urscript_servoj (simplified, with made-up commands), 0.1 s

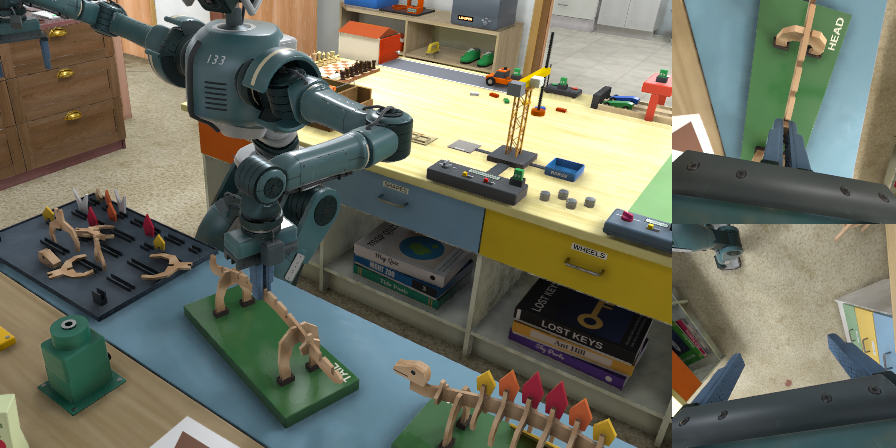R joints 130 82 -105 96 -81 114 -75, 367 -481 278, -1 0 -100, 100 2 -1, 110. L joints 73 91 -71 91 -88 91 -95, 366 549 127, 0 -4 -100, -100 9 0, 5. Torso joints 312. Base. Camera 875 1272 745, -60 -64 -49, -74 67 3
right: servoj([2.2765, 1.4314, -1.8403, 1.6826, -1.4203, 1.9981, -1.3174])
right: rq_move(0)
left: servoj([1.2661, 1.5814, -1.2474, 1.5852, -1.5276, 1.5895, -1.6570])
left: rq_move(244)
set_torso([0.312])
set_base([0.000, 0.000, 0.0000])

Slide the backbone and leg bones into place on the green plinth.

right: servoj([2.2770, 1.4308, -1.8400, 1.6813, -1.4202, 1.9986, -1.3180])
left: servoj([1.2690, 1.5831, -1.2409, 1.6034, -1.5524, 1.5993, -1.6493])
left: rq_move(254)
set_base([0.000, 0.000, -0.0003])
